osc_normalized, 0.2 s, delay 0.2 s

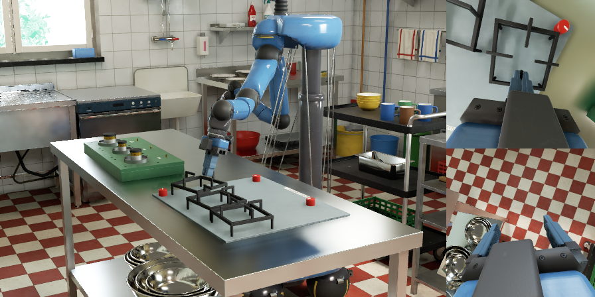R 396 -368 35, 51 -25 -82, -43 -90 0, 94. L 257 915 80, 21 25 -94, 77 -64 0, 6. Base. Camera -46 2979 650, 12 -97 -23, -99 -12 -1

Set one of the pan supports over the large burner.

[0.000, 0.000, 0.000, 0.000, 0.000, 0.000, -1.00, 0.110, -0.124, 0.237, 0.001, -0.004, -0.014, 0.99, 0.000, 0.000, 0.000]
